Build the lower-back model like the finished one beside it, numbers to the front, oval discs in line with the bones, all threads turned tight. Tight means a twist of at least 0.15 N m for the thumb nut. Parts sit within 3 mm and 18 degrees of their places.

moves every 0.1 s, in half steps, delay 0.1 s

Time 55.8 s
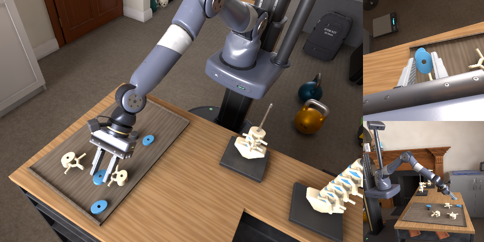C546 R463649338472573438409499540033e524554424

R598458510500458500500
R612454514500454500500
R623450519500450500500
R624450522500448500500
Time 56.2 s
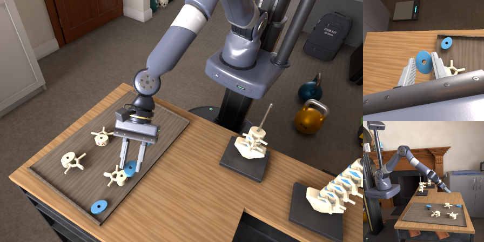C546 R487639341493573432400498508033e532541429

R622450525501448498500
R626448531501448498500
R624450537501448498500
R621450542501446498500
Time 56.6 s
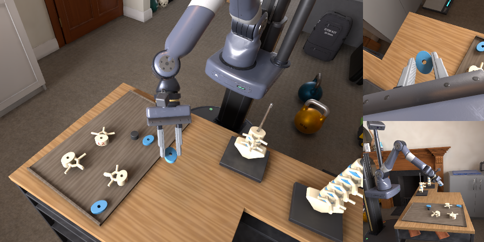C546 R513628347519573435404498470033e541529435

R617450547501448498500
R618450550500448500500
R616450555500448500500
R616450560503446499500
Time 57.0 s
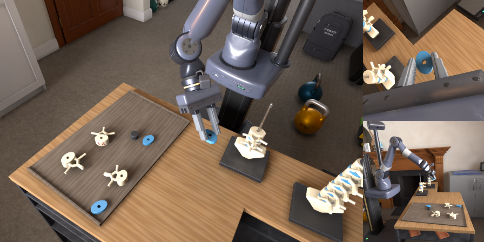C546 R539618357542573446422498437033e550521443

R614450563503446499500
R610452564501452498500
R609454565501458498500
R602462560502470501500
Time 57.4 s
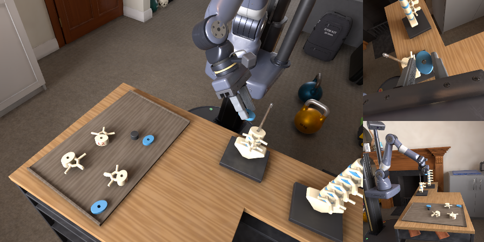C546 R563608371558573465449498414033e560514451

R592474554502482501500
R567490541
R534504522
R510508507
